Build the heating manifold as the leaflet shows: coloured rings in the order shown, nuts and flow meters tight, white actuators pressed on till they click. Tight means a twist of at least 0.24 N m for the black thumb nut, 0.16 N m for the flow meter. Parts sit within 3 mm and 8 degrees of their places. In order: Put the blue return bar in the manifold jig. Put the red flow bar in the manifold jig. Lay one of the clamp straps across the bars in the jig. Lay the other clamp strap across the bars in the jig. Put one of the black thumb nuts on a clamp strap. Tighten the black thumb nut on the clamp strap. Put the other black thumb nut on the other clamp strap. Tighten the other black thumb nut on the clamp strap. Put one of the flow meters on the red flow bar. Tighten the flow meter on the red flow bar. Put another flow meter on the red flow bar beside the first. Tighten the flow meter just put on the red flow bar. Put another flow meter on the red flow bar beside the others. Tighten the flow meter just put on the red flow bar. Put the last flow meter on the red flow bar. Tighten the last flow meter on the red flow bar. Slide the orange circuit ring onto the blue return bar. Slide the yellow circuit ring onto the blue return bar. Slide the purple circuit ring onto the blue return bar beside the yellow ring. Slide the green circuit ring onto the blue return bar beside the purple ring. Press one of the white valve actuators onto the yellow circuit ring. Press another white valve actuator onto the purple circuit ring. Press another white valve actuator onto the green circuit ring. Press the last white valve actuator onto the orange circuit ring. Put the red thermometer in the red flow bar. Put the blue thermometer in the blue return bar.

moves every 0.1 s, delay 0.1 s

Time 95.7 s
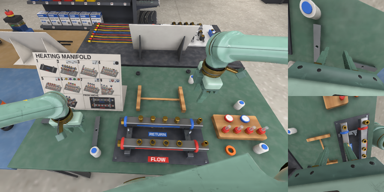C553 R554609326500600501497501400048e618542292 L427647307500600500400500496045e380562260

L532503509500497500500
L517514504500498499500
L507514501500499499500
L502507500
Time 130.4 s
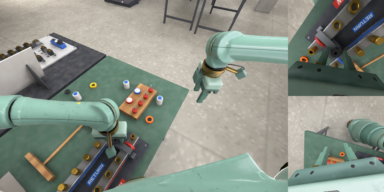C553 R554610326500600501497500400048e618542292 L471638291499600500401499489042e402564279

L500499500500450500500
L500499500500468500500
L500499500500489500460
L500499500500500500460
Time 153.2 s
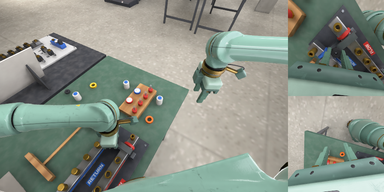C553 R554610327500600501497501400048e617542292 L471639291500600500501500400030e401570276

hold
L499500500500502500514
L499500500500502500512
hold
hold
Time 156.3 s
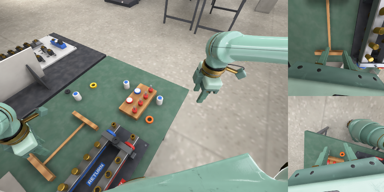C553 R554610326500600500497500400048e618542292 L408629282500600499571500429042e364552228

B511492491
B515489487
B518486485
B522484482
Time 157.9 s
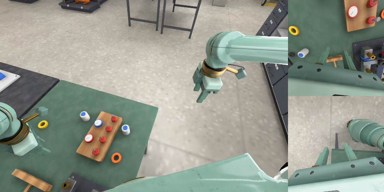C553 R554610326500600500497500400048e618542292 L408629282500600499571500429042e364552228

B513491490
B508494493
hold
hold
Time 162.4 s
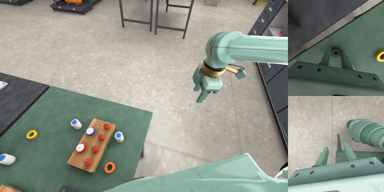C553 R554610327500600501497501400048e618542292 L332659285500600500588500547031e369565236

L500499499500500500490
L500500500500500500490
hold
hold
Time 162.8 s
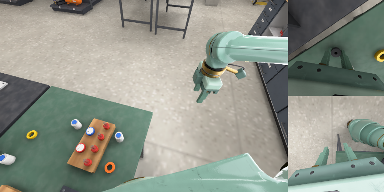C553 R554610327500600501497501400048e618542292 L332659285500600500588500547031e369565236

hold
L501489499
L505479500
L518474504
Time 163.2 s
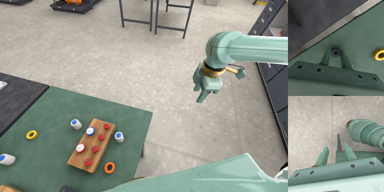C553 R554610326500600500497500400048e618542292 L332656285500600500588500547031e368564235

L533475507
L544480510e494481486
L549487511e496486495
L552490512e498492499
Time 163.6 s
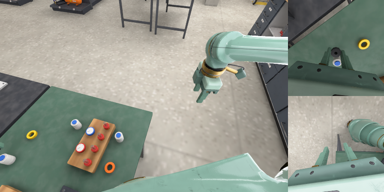C553 R554610327500600500497500400048e618542292 L347647288499600500588500547031e364556228

L552490512
L552490511
L552490511
L552490512
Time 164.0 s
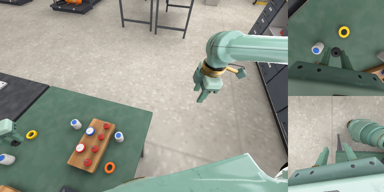C553 R554609326500600500497500400048e618542292 L369643293500600500588500547031e364553228

L552490512
L551490512
L551490512e506499522
L552490512e508499526
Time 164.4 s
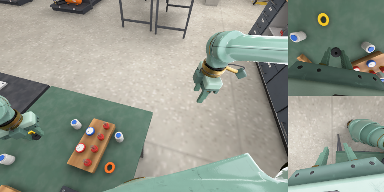C553 R554609326500600500497500400048e618542292 L391638298500600500588500547031e366554234

L551490511e510500528
L551490511e512501529
L552489511e515500532
L552489511e518500534
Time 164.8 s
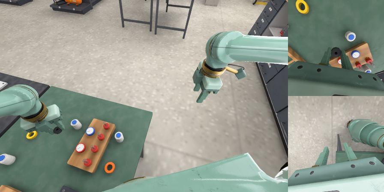C553 R554610326500600500497500400048e618542292 L413634302500600500588500547031e370554247

L552490511e521501535
L551490512501500499500e523499534
L551490512
L550490511
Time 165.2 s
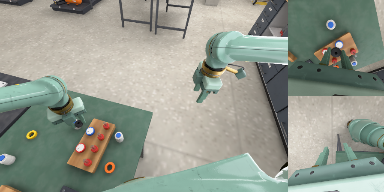C553 R554610326500600500497500400048e618542292 L435630307500600500588500547031e379554262

L550490511
L543491509
L533492507
L518495503
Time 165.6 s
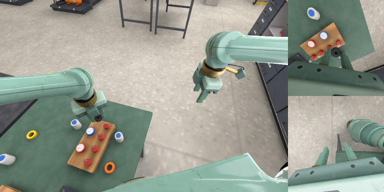C553 R554610326500600500497500400048e617542292 L454626311500600500588500547031e392553275

hold
L500500500
hold
hold
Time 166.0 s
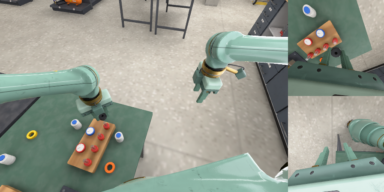C553 R554610327500600500497500400048e618542292 L457625312500600500588499547031e395552278

B498501505
B495502513
B491504522
B486506532
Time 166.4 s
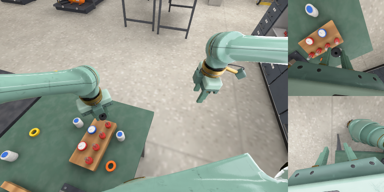C553 R554610326500600500497500400048e618542291 L457626312500600500588500547031e396552279

B483508540
B479509549
B476510556
B473512564
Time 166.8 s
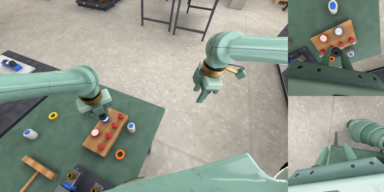C553 R554610326500600500497500400048e620542291 L457626312500600500588500547031e397552281

B471513570
B469513573
B466513577
B465514580
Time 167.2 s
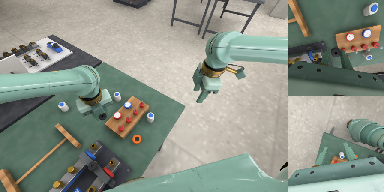C553 R554610326500600500497500400048e620542291 L457626312501600500588499547031e398552282

B464514583
B465514583
B465514583
B466514579
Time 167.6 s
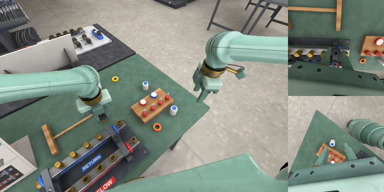C553 R554610326500600500497500400048e621542290 L457626312501600500588499547031e398552283

B467513576
B468513574
B471512568
B473511562
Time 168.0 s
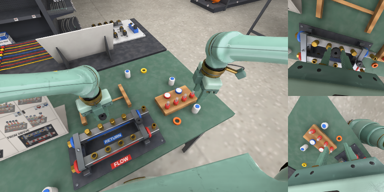C553 R554610327500600500497500400048e620542291 L457625312501600500588499547031e397552282

B477510555
B480509548
B484507539
B487506530
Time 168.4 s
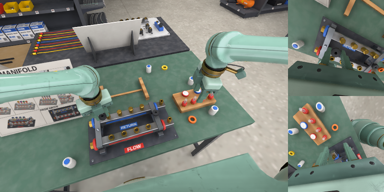C553 R554610327500600500497500400048e619542292 L457625312501600500588499547031e396552280

B491504520
B495502511
hold
hold
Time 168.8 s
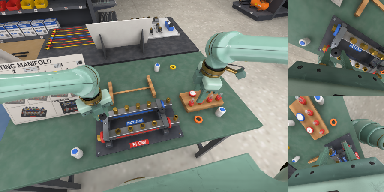C553 R554610327500600501497501400048e618542292 L457625312501600500588499547031e395552278

hold
hold
hold
L499502500500495500500
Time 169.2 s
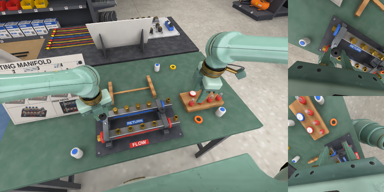C553 R554610327500600500497500400048e618542292 L457625312500600500588499547031e395552278

L499505500500489500500
L498506500500487500500
L498505500500487500500
L498505500500489500500
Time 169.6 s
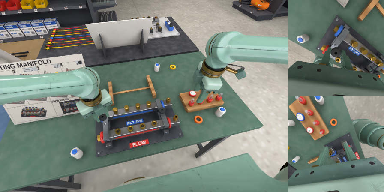C553 R554610326500600500497500400048e618542292 L457628312500600500580500560031e395553277

L499505500500492500500
L499504500
L499502500500499500500
hold
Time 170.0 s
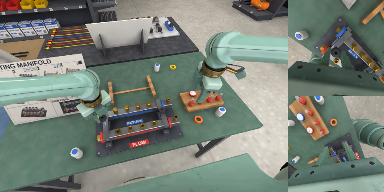C553 R554610326500600500497500400048e618542292 L456630312500600500574500567031e395554277

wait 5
L500500499
hold
L499500499
hold
hold
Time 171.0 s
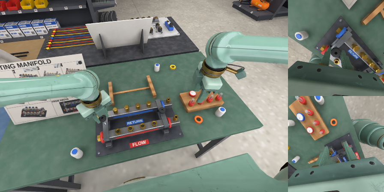C553 R554610326500600500497500400048e618542292 L456630312500600500574500567031e395554277

hold
L501510498
L502520497
L502520498
L500514499
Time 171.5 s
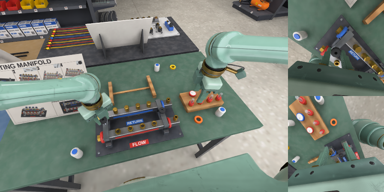C553 R554610326500600500497500400048e618542292 L456634312500600500574500567031e396557277

L500509498
hold
hold
L500504498500523500500
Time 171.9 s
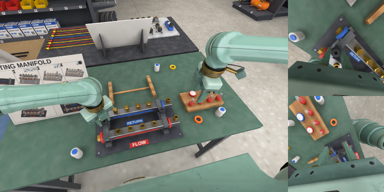C553 R554610327500600501497501400048e618542292 L456637312500600501574499567031e396559277

L500504498500546500500
L500504498500555500500
L499504497500555500500
L499504497500556500500
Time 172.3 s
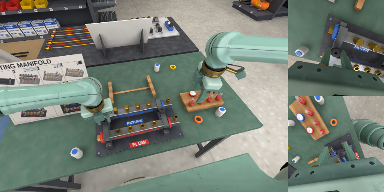C553 R554610326500600500497500400048e617542292 L456637312500600500598500521031e396560276

L499504497500556500500
L499504497500556500500
L498504498500557501500
L498504498500557501500
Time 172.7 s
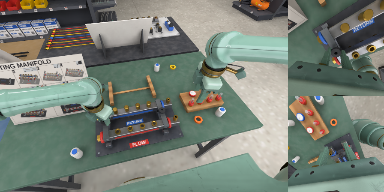C553 R554610326500600500497500400048e617542292 L456637312501600501582500443031e396562275

L498504498500553501500
L498504498500533501500
L497504498500513501500
hold
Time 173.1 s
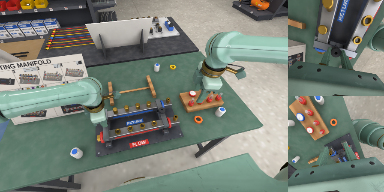C553 R554610327500600500497500400048e617542292 L457637312501600500527500404031e396564275

hold
L497504498500498501514
L497504498500493501511
L499501500500475500500
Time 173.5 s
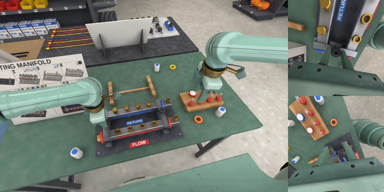C553 R554610326500600500497500400048e617542292 L456638311500600500525500403045e395564275

L501499500500457500500
L501499500500448500500
L500499500500447500500
L499499500500446500500
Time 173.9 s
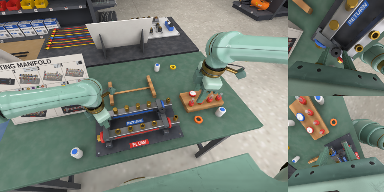C553 R554610326500600501497500400048e617542292 L456638311500600500572500430042e396564275

L500499499500446500500
L500500499500446500500e501492504
L500500500500446500500
L500499500500446500500
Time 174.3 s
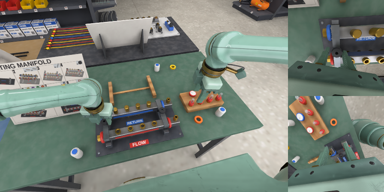C553 R554610326500600500497500400048e618542292 L456638311501600500600499503042e396561276

L501499500500446500500
L501499499499446500500
L500500499499446500500
L500500500500447500500
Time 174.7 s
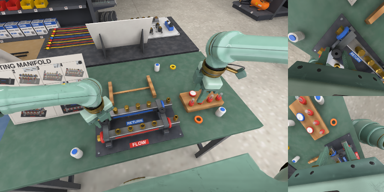C553 R554609326500600501497501400048e618542292 L456638311501600500567500575042e396559277

L500500500500446500500
L500499499500445500500
L500499499500446500500
L500500500499446500500
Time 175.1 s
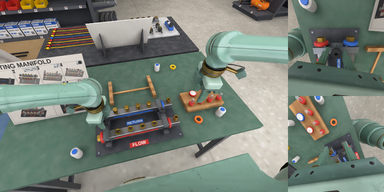C553 R554609326500600500497500400048e618542292 L456638311500600501493500600042e397557277

L500500500499446500500
L500499500500446500500
L500499499500446500500
L500500499500446500500
